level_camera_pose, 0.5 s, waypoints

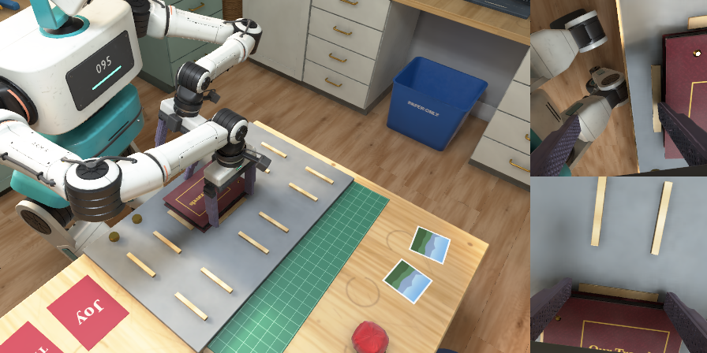R -56 830 676, 0 100 0, -62 0 -79, 122. L -222 820 810, -28 94 -17, 78 12 -61, 103. Base. Camera 880, 2 73 68, 100 -3 0
R486707419500600500438500421122 L445705453472594483578512439103 B500500500

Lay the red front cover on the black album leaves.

R486709419499600501439500421122 L445706452473595482579511439104
